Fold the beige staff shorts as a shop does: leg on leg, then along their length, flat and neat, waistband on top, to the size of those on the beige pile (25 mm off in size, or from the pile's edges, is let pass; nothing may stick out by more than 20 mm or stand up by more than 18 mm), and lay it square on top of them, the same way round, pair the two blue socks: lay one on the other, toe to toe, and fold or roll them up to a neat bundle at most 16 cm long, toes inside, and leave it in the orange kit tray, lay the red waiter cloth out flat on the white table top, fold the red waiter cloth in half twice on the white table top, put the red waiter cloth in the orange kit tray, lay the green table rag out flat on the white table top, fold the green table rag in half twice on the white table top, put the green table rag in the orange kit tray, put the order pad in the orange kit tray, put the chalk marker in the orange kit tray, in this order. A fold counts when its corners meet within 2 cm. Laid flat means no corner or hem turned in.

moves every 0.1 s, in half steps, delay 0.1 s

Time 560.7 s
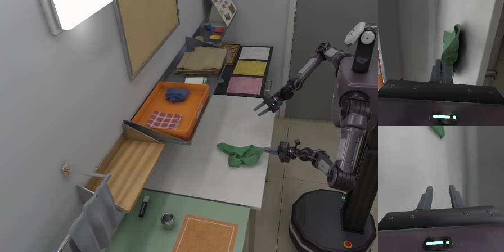C537 R579805679416554490445418517035e691734730 L577811601414519548518598493002e637772499

L476452516
L475450517502504501500
L474450519501506503500
L472452518499506502500
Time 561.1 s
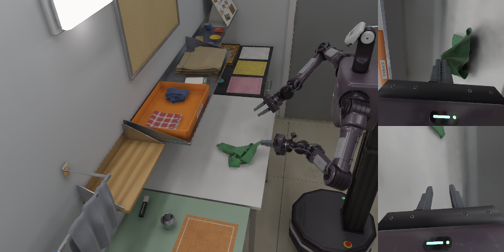C537 R579805679416554490445418517035e691734730 L572800604415518550517598492002e632768498

L471452520500504500500
L473452521500504500500
L475452522499504502500
L474452519501504503500
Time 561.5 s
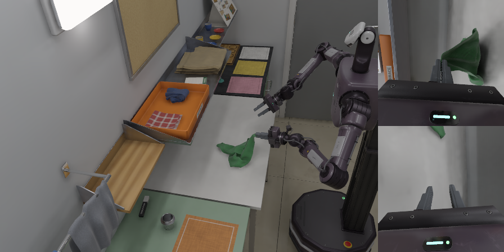C537 R579805679416554490445418517035e691734730 L565790609417518553516598491002e628765498

L476452520502506501500
L477450519500506500500
L480450518501506503500e475480503
L480450521501506503500
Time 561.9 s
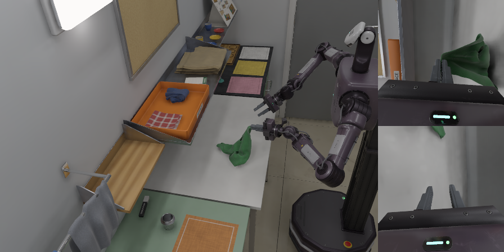C537 R579805679416554490445418517035e691734730 L559779614419517556515598491002e624762498

L482450522501506503500
L483450520501506503500
L484452518502506501500
L487456518502506501500
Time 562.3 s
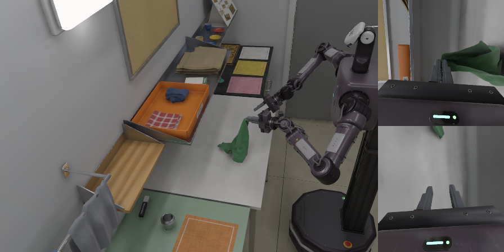C537 R579805679416554490445418517035e691734730 L555769619421515559512599491002e619759499

L489464514501506503500
L491472511
L496480507502502501500
L500488504502502501500
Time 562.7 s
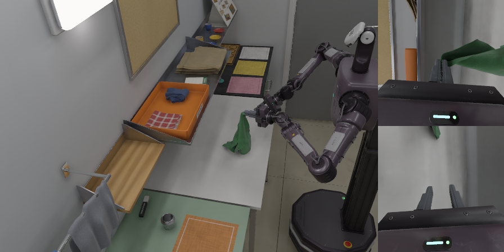C537 R579805679416554490445418517035e691734730 L552762622423514562511599491002e616757501

hold
hold
hold
hold
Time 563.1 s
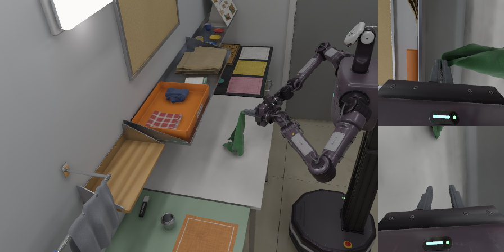C537 R579805679416554490445418517035e692734730 L552761623423514563511599492002e616757501

hold
hold
L504498498
hold
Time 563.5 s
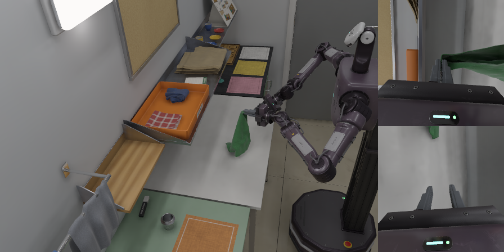C537 R579805679416554490445418517035e692734730 L552761623423514563511599491002e616757501

hold
hold
L501498498
R503492499e496494500 L501492498e496490502
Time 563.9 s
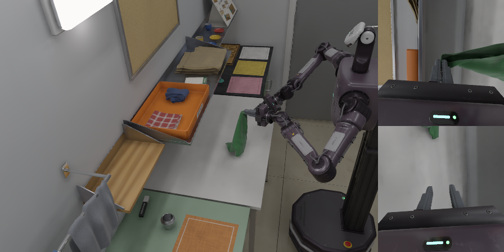C537 R579805679416554490445418517035e692734730 L552761622423514563511599491002e616757501

R503480499e496482500 L501482498e496480502
R501470498e496472500 L503470499e499472502
R501462498e496466500 L504462498e499464502
R501454498e500460500 L504452498e497460501
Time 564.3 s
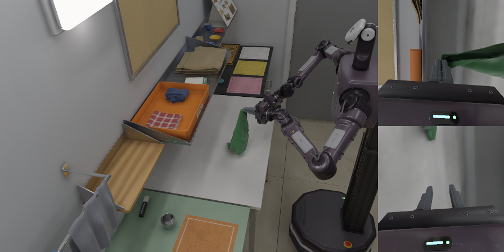C537 R579801679416554490445418517035e692731730 L552756622423514563511599492002e616753501

R503450499e500460500 L501450498e496460502
R503454499e500462500 L501456498e498462503
R501460498e496462500 L501460498e499462502
R501460498e496462500 L501460498e499462502
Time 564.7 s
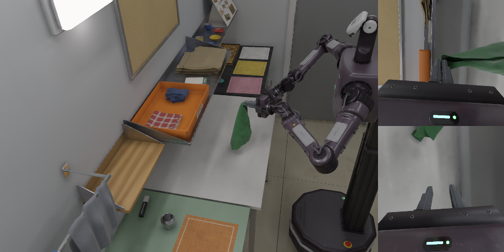C537 R579791679416554490445418517035e692722730 L552746622423514563511599491002e615744500

R501460498e496462500 L501460498e499462502
R504460498e496462500 L503460499e499462502
R504458498e497462501 L503458499e499462502
R503460499e496462500 L504458498e499462502
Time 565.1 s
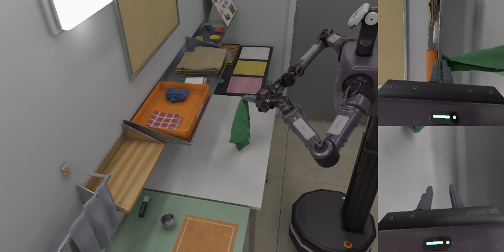C537 R579782679416554490445418517035e692713730 L552737623423514563511599491002e615735501

R501462498e496464500 L504462498e499462502
R501460498e496462500 L501462498e499462502
R503460499e496462500 L501458498e498462503
R501458498e497462501 L503458499e499462502
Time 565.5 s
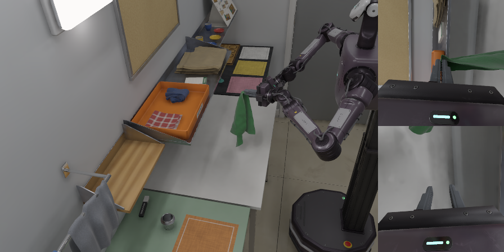C537 R579773679416554490445418517035e692704730 L552729622423514563511599491002e615726500

R502460497e496462500 L503460499e499462502
R503460499e496462500 L502460497e499462502
R503460499e496462500 L502460497e499462502
R504460498e496462500 L501460498e498462503
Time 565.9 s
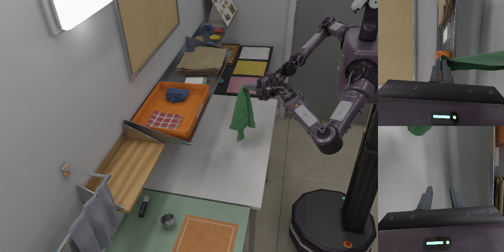C537 R579764679416554490445418517035e692695730 L552720622423514563511599491002e615717500

R501460498e496462500 L503460499e498462503
R501466498e494466499 L503466499e501464503
R501476498e492470497 L503474499e501470503
R503486499e494484499 Le501484503
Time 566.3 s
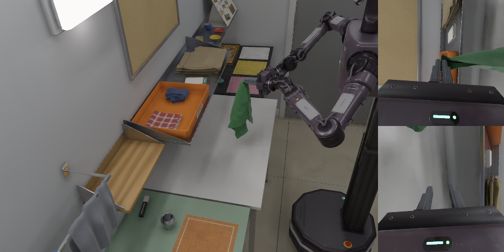C537 R579757679416554490445418517035e692687730 L552712622423514563511599492002e616709501

L504496498
hold
hold
hold
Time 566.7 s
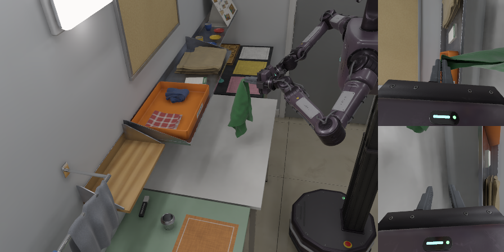C537 R579756679416554490445418517035e692685730 L552712622423514563511599491002e616707501

hold
hold
hold
R501498498 L501498498
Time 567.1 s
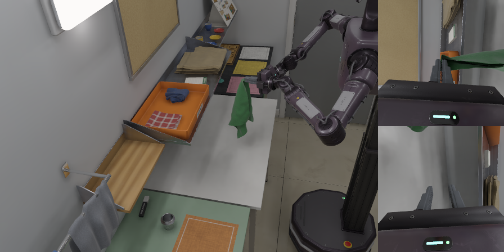C537 R579756679416554490445418517035e692685730 L552711622423514563511599491002e616707501

hold
hold
hold
hold
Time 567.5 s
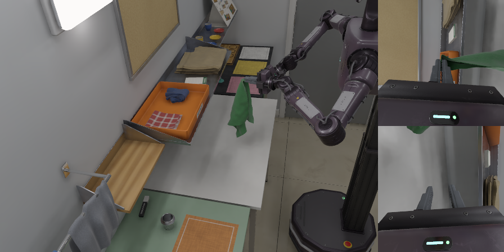C537 R579756679416554490445418517035e692685730 L552712622423514563511599491002e616707501

hold
hold
hold
hold
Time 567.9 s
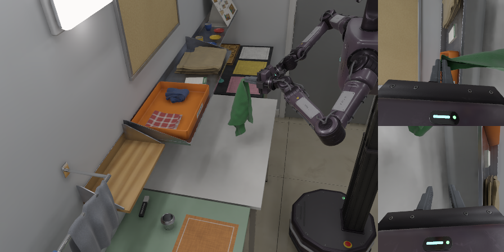C537 R579756679416554490445418517035e692685730 L552711622423514563511599491002e616707501

hold
hold
hold
hold
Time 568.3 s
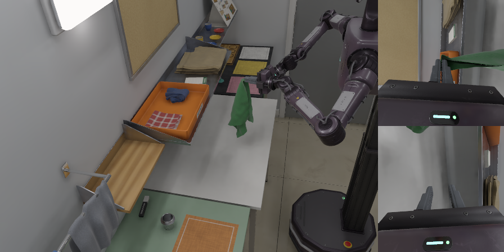C537 R579756679416554490445418517035e692685730 L552711622423514563511599491002e616707501

hold
hold
hold
hold
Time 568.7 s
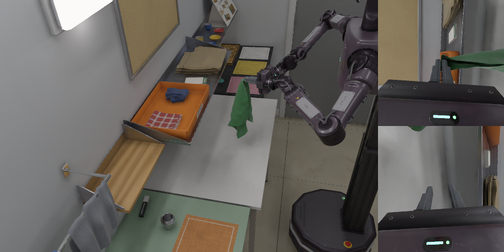C537 R579756679416554490445418517035e692685730 L552711622423514563511599491002e616707501

hold
hold
hold
hold
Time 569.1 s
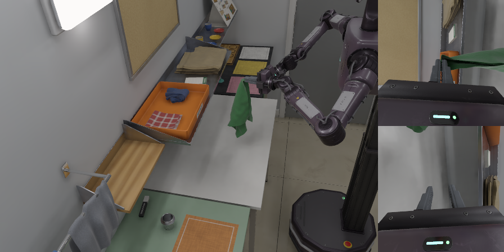C537 R579756679416554490445418517035e692685730 L552711622423514563511599491002e616707501

hold
hold
hold
hold
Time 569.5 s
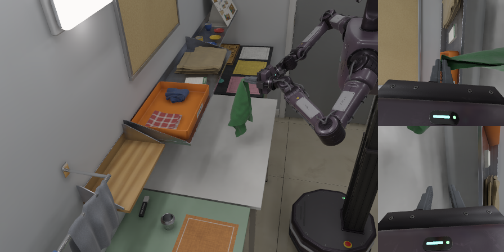C537 R579756679416554490445418517035e692685730 L552711622423514563511599491002e616707501

hold
hold
hold
hold
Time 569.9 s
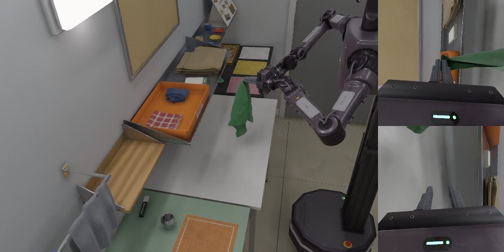C537 R579756679416554490445418517035e692685730 L552711622423514563511599491002e616707501

hold
hold
hold
hold
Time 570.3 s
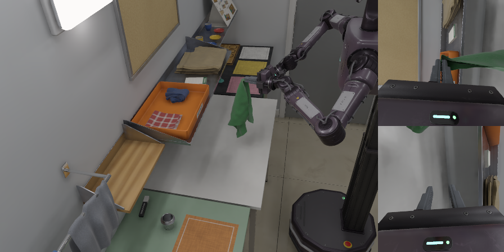C537 R579756679416554490445418517035e692685730 L552711622423514563511599491002e616707501

hold
hold
hold
hold
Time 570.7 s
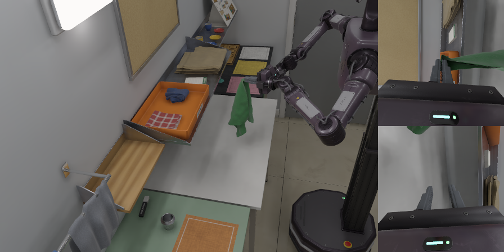C537 R579756679416554490445418517035e692685730 L552711622423514563511599491002e616707501

hold
hold
hold
hold
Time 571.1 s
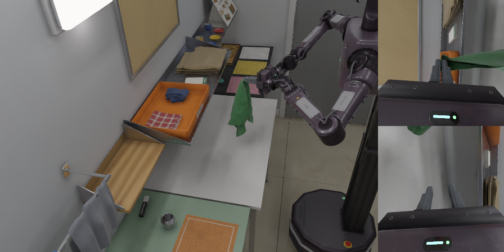C537 R579756679416554490445418517035e692685730 L552711622423514563511599491002e616707501

hold
hold
hold
hold
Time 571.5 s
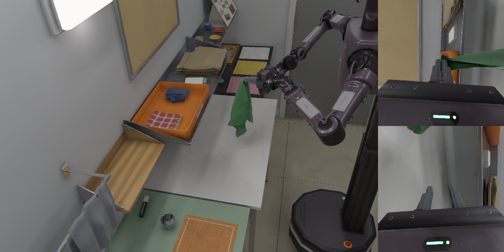C537 R579756679416554490445418517035e692685730 L552711622423514563511599491002e616707501

hold
hold
hold
hold
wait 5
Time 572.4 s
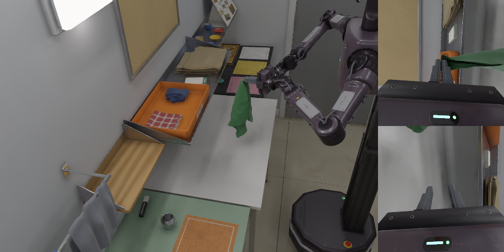C537 R579756679416554490445418517035e692685730 L552711622423514563511599491002e616707501

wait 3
R504498498
R505500496497502501500 L503498499
R507502493493504503500 L502498501499496502500
R507502488491506504500 L499498502
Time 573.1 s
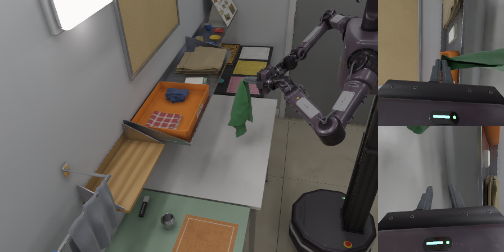C537 R579756679416554490446418518035e692685730 L552711623423514563511599491002e616707501

R508502486487510506500 L498500503500494500500
R511504483486512508497 L498498503500492500500
R512504481483512508500 L497498505500492500500
R511504479481512507500 L494498506500490500500
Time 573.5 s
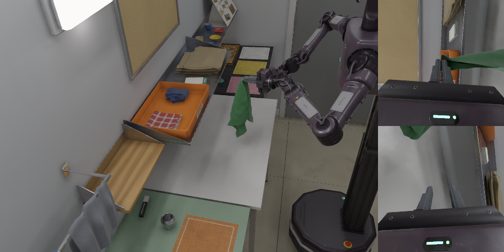C537 R580757676413549491451418529035e691687730 L551711624420514559511599492002e615709504

R509504477481512507500 L494498506500488500500
R508504476482514510500 L496498507501488503500
R506506478482514510500 L495498509501490503500
R506506478481514507500 L493498507500488500500
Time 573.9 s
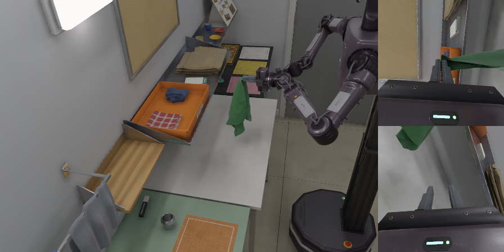C537 R582758672410543494459420545032e690692728 L549711625416514552512599493002e613713510

R505506477481514507500 L496498507500488500500
R503506476480512509500 L496498507500488500500
R503506476482512510497e473532483 L494498506500488500500
R501506475483514508500 L493498507500488500500
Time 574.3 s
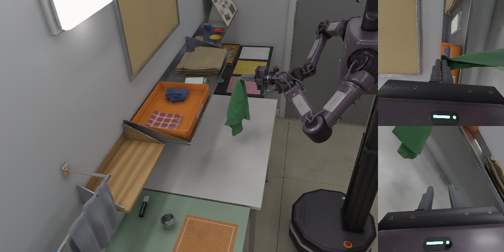C537 R582760667407536497469426560032e686699726 L548711627412514545513599493002e610716518

R499506476481514507500 L495500509500488500500
R499506476481514507500 L494498506501488503500
R499504476480514509500 L494498506501488503500
R500506474480514509496 L496496507500488500500
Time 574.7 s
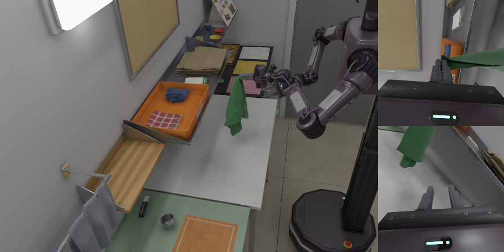C537 R582761662405531502480434573032e681707721 L546711629408514537513599495002e607718527

R497506475483514508500 L496496507500488500500
R495506474483514508500 L496500507500488500500
R494506472481514507500 L494498506500488500500
R494506472481514507500 L496498507500488500500
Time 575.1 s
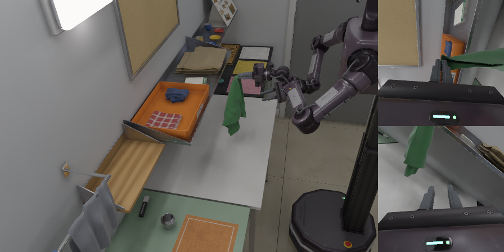C537 R581763657404525508493445583028e677717714 L544711631405514529513599496002e605719537

R492506474480514509500 L495498509500490500500
R491506473482512510500 L495496509499490502500
R489506472483512508500e499544452 L496496507501488503500e507512546
R487506471481514507500e508548446 L496498507502488501500e517520548
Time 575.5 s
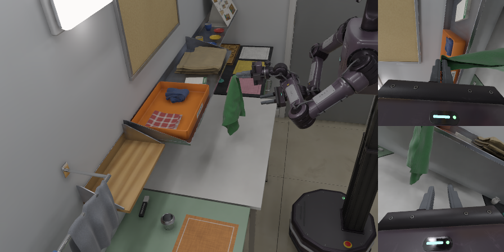C537 R579765651403521515505457590028e674725705 L542711634403514521514599496002e603719546

R488508469481514507500e510546443 L496496510500488500500e531532549
R487506468480514509500e509542440 L496496507500488500500e545540553
R486506470480514509500e508538437 L497500505500488500500e546536552
R483506471481512507500e508534434 L495498504502488501500e539524548
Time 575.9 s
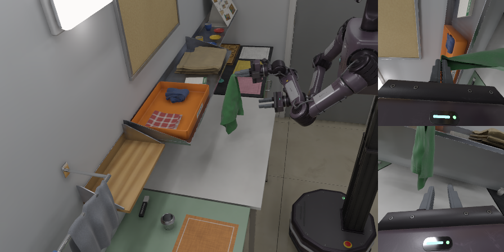C537 R575767645404517522517472594028e676735692 L541711636402514512514599498002e610726558

R481508470483512508500e507530431 L494498506502488501500e531514545
R481508470483514508500e505526428 L496498507499490502500e526510542
R481506470481512507500e504522429 L497498505499492502500e523506535
R482506472484510507497e503516434 L498498503500492500500e517502529
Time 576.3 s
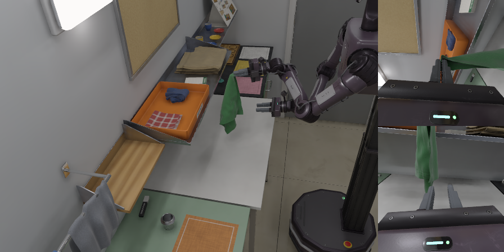C537 R571768639406515530528486595028e678742677 L539711638401514504514599499002e618729568

R486506477487510506500e503510443 L499498502500494500500e513500525
R490504482490508505497e500506455 L501498503502496501500e510500518
R494502487493504503500e500504469 L502498501e510502514
R497500493497502501500e503502480 L502496501500498500500e510502511
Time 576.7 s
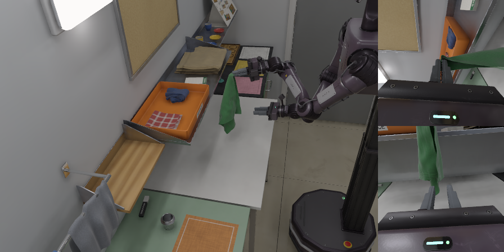C537 R567770634407514535535498594025e678745664 L538711638401514499514599500002e621730573

Re502502489 Le505500508
hold
R501496498499500502500
hold
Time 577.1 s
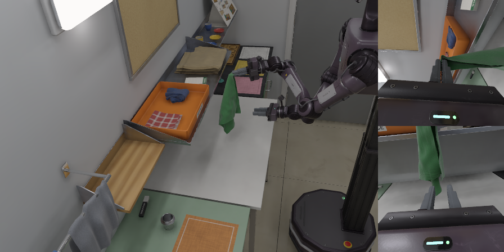C537 R566770633408514536536499593025e679745661 L538711639401514498514599500002e622730575

R501498498500500500500
hold
hold
hold
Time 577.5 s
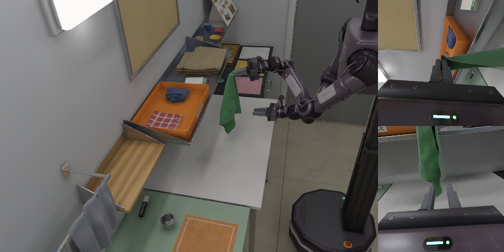C537 R566770633408514536536500593025e679745661 L538711639401514498514599500002e622730575

hold
hold
hold
hold
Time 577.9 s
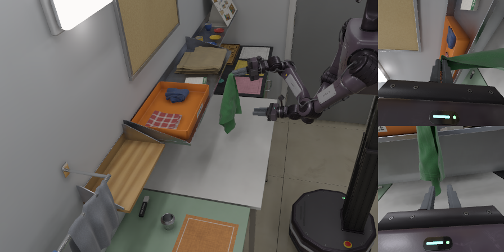C537 R566770633408514536536500593025e679745661 L538711639401514498514599500002e622730575

hold
hold
hold
hold
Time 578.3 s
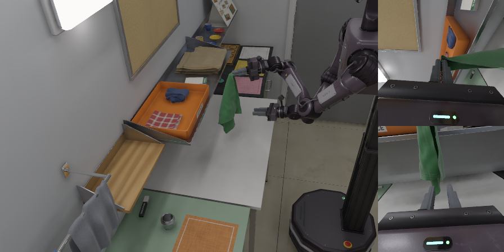C537 R566770633408514536536500593025e679745661 L538711639401514498514599500002e622730575

R500498500
R494500501500502500500
R488500504498506499500
R481500505498508496500
R477502507498510496500
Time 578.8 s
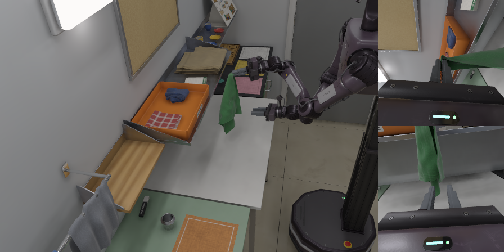C537 R564770634409515538539500592025e678745660 L538711639401514498514599500002e622730575

R474504508499510497500
R472504506499510497500
R475502506498510496500
R486500503e472490492
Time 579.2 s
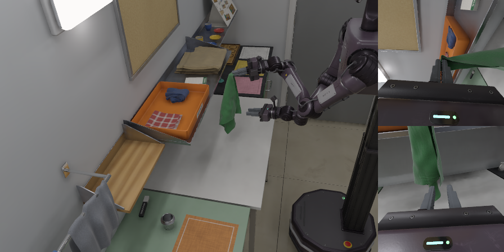C537 R557771636413518545546500589025e672744654 L538711639401514498514599500002e622730575

Re474490512
Re476492516
R494500506500502500500
R480502509501504498497
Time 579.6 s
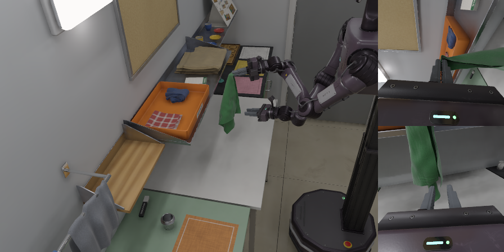C537 R556772636413519546547500588025e668742654 L538711639401514498514599500002e623730575

R473502509
R474504512
R477504514
R483504513
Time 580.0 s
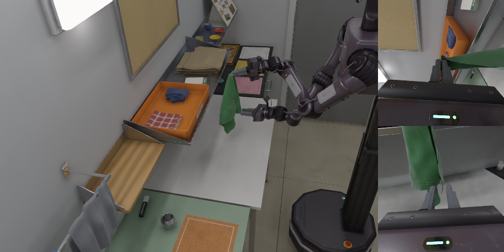C537 R550773639414519548549499587022e664740653 L538711639401514498514599500002e623730575

R489502510
R494500506500500500494
R495498504
R496498502
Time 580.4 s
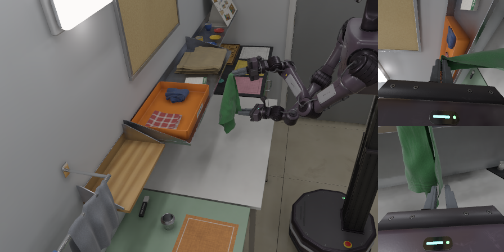C537 R547774641414519548549499587016e662739652 L538711639401514498514599500002e623730575

hold
hold
R503498499500500500484
hold
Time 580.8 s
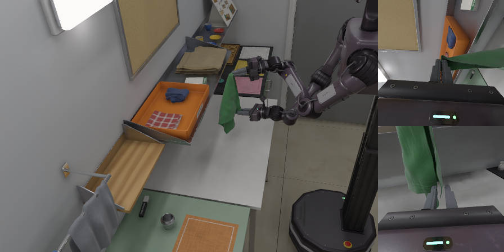C537 R546774641414519548549499587009e662739652 L538711639401514498514599500002e622730575

hold
hold
hold
hold
